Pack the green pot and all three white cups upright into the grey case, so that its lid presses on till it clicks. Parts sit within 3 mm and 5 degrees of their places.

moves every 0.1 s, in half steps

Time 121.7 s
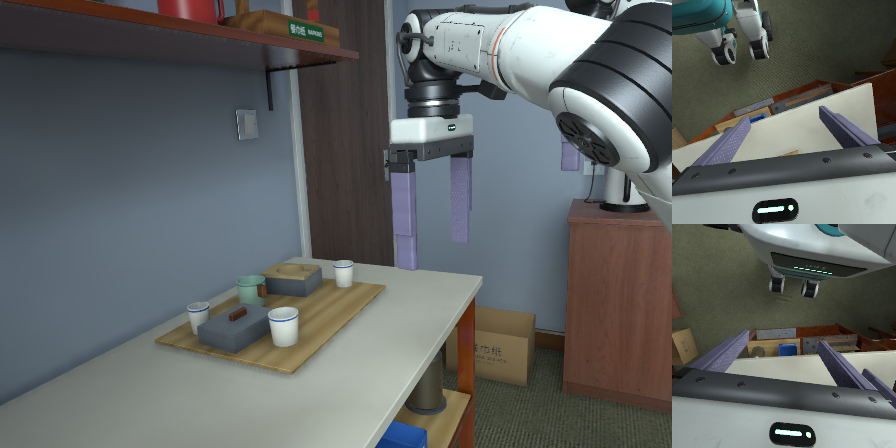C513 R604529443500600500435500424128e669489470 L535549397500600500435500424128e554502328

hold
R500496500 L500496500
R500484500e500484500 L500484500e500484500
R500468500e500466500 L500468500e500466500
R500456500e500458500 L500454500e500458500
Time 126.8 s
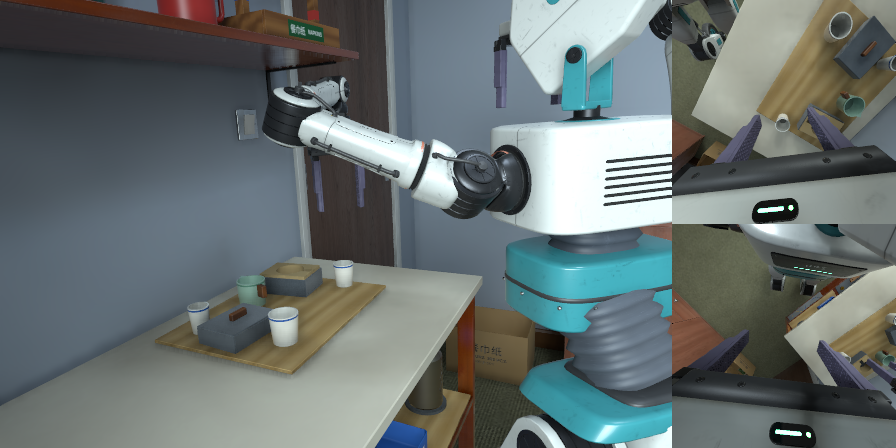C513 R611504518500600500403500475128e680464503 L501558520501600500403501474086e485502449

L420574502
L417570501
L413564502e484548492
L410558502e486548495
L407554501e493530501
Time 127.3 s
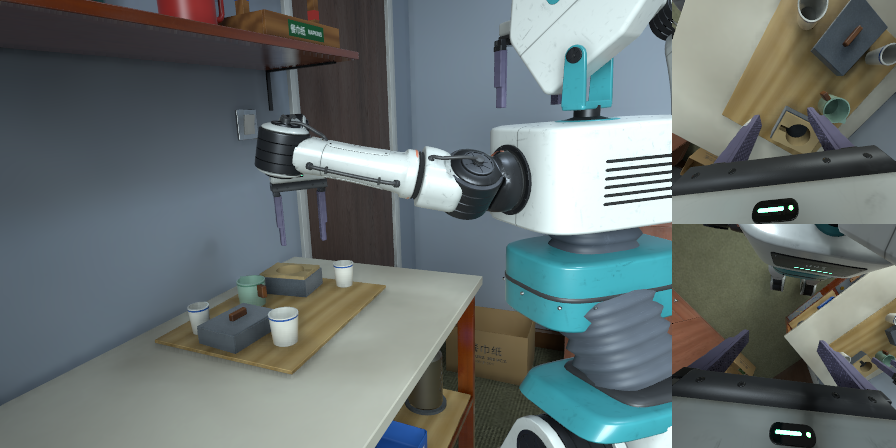C513 R611504518500600500403500475128e680464503 L477577521501600499403501474086e481515446

L403550502
L400544502
L402538501
L406532503
L424524503502498503500
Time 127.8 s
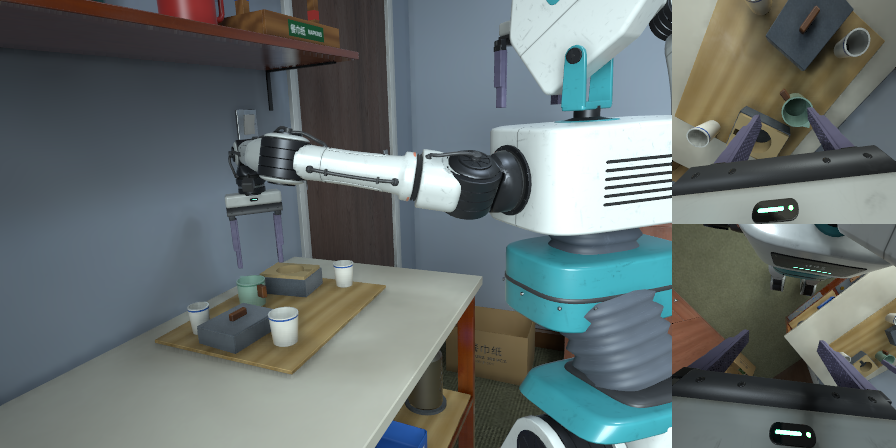C513 R611504518500600500403500475128e680464502 L450588520501600499403501474086e481519452

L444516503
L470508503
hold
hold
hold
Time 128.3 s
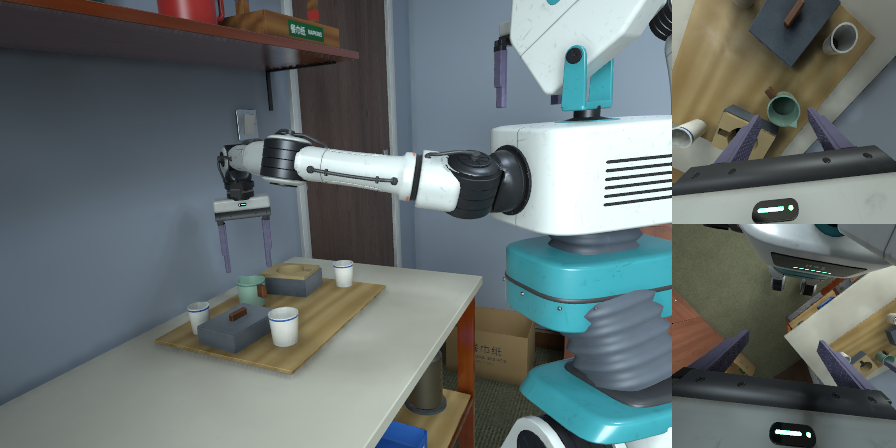C513 R611504518500600500403500475128e680464502 L445590521500600500404500473086e481520455

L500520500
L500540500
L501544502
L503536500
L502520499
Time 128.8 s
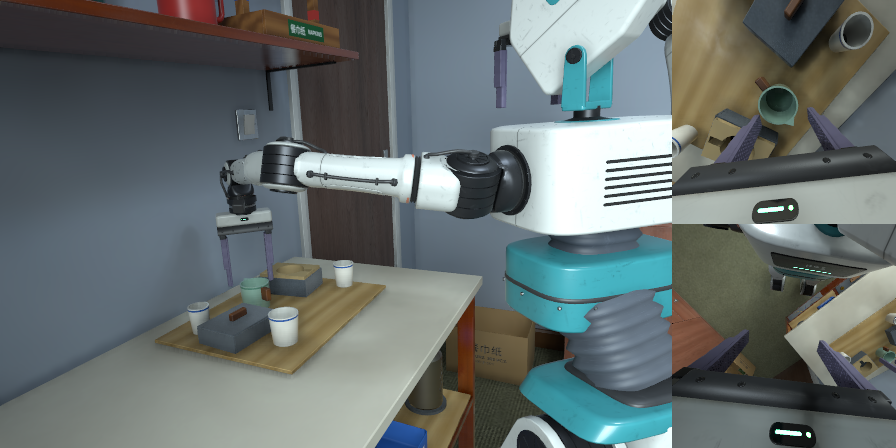C513 R611504518500600500403500475128e680464503 L445598521500600500404500473086e481523455

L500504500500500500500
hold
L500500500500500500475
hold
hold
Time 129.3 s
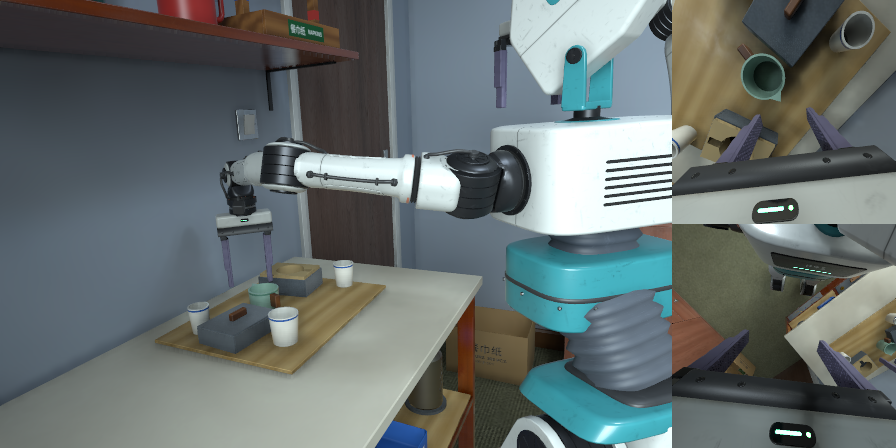C513 R611504518500600500403500475128e680464503 L445599521500600500404500473072e481524455

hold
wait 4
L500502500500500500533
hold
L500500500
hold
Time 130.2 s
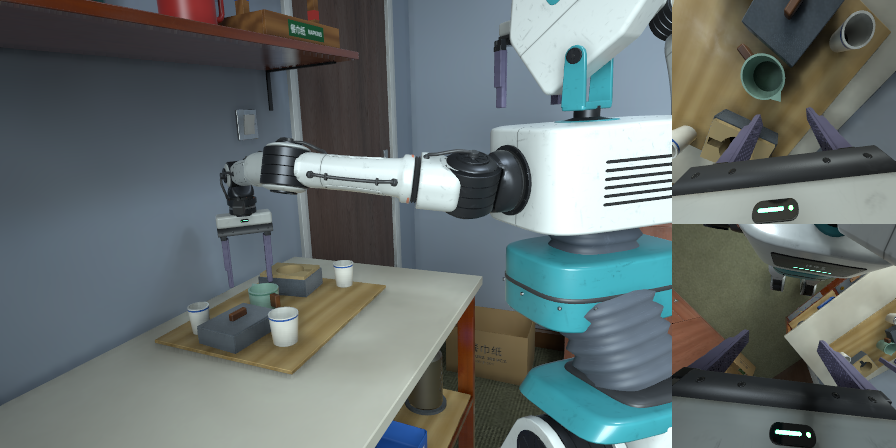C513 R611504518500600500403500475128e680464503 L445599521500600500404500473093e481524455

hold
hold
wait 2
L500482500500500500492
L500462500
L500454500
